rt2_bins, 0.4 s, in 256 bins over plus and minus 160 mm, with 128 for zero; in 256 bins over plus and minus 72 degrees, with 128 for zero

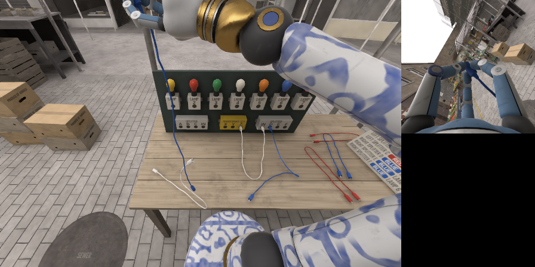R 404 270 750, 50 85 16, 7 14 -99, 13, tips 0 -13 145, 14 6 146, -15 6 146. Base. Head 0 46. Camera 21 150 775, 70 0 -72, 0 -100 0

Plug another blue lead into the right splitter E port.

0 127 128 128 128 128 128 255 128 128 128 128 128 128 128 128 128 128 128 128 128 128
